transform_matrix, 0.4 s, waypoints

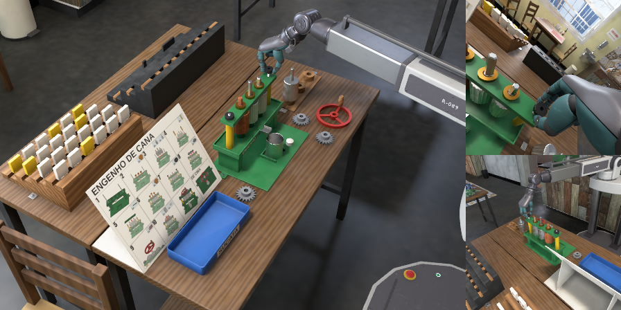R 839 -153 249, 0 1 -100, 100 2 0, 21, tips 14 29 122, 24 66 123, 6 65 123, -8 28 67, -17 30 58. Base. Camera 215 1208 1324, 35 -62 -70, -87 -49 0
matrix: -0.018 1.000 0.002 0.839 1.000 0.018 0.008 -0.153 0.008 0.002 -1.000 0.249; gripper: 0.021; thumb: 0.014 0.029 0.122; index: 0.024 0.066 0.123; middle: 0.006 0.065 0.123; ring: -0.008 0.028 0.067; little: -0.017 0.030 0.058
base: 0.000 0.000 0.000

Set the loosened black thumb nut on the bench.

matrix: -0.018 1.000 0.001 0.839 1.000 0.018 0.007 -0.153 0.007 0.002 -1.000 0.264; gripper: 0.006; thumb: 0.016 0.045 0.117; index: 0.023 0.056 0.121; middle: 0.006 0.058 0.121; ring: -0.008 0.028 0.063; little: -0.017 0.031 0.057
